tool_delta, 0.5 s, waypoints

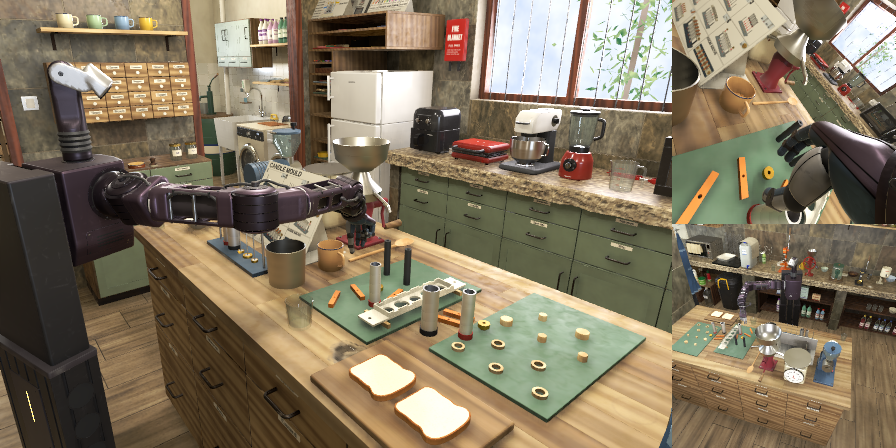R 51 468 1160, -1 100 0, 43 0 90, 41, tips 13 12 104, 20 65 105, 6 66 105, -9 33 56, -18 33 50. Base. Camera 1537, 0 33 94, 100 1 0

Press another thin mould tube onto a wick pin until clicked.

R438482505500499502501t500499500i500500500m500500500r500500500l500500500 B500500500
